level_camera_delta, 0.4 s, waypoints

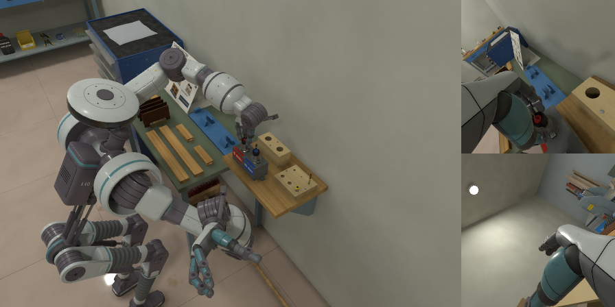R -5 767 406, 64 -16 -75, -77 -23 -60, 119, tips 21 -14 152, 30 130 154, 6 130 154. L 54 1079 1221, -1 100 -1, 40 0 -92, 31, tips 22 -30 153, 34 -81 155, 9 -82 155. Camera 1217, -1 69 72, 100 1 0

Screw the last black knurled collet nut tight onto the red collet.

R499499501t500500500i500500500m500500500 L499500500500603499478t502476494i498511497m499511496
